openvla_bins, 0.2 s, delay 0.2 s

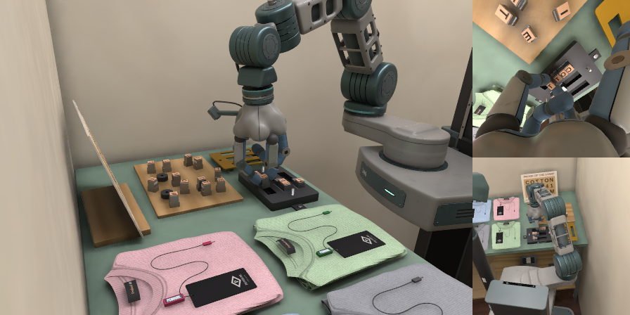R 57 36 726, 9 90 42, 90 -26 35, 12, tips 0 -16 158, 126 0 136, 0 16 157, 23 0 98. Base. Camera 353, 2 -93 -37

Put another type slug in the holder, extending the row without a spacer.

129 129 131 128 124 138 0 128 128 128 128 128 128 128 128 128 128 128 128 128 128 128
